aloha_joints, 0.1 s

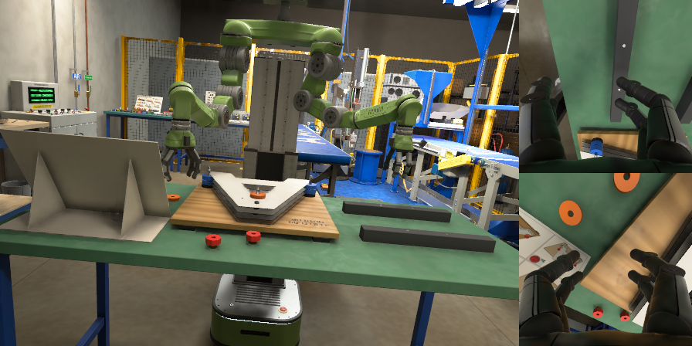R joints 12 14 38 59 125 142 -19, 563 -301 131, 0 0 -100, -66 75 0, 72, tips 19 -44 146, 18 44 147, -18 44 147, -18 -44 147. L joints 47 -25 84 51 125 141 -102, 345 485 161, -1 0 -100, 100 1 -1, 91, tips 19 23 146, 18 -84 143, -18 -84 142, -18 23 146. Torso joints 828. Base. Camera 1656 -20 402, -98 -2 -21, -4 100 8
[0.826, -0.443, 1.463, 0.892, 2.179, 2.465, -1.776, 0.72, 0.019, 0.023, 0.146, 0.018, -0.084, 0.143, -0.018, -0.084, 0.142, -0.018, 0.023, 0.146, 0.213, 0.236, 0.659, 1.022, 2.177, 2.478, -0.326, 0.57, 0.019, -0.044, 0.146, 0.018, 0.044, 0.147, -0.018, 0.044, 0.147, -0.018, -0.044, 0.147, 0.828, 0.000, 0.000, 0.000]

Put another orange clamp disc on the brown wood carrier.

[0.825, -0.443, 1.463, 0.892, 2.178, 2.465, -1.776, 0.72, 0.019, 0.023, 0.146, 0.018, -0.083, 0.143, -0.018, -0.084, 0.142, -0.018, 0.024, 0.146, 0.307, 0.293, 0.555, 1.024, 2.244, 2.380, -0.194, 0.57, 0.019, -0.044, 0.147, 0.018, 0.044, 0.147, -0.018, 0.044, 0.147, -0.018, -0.044, 0.147, 0.828, 0.000, 0.000, 0.000]
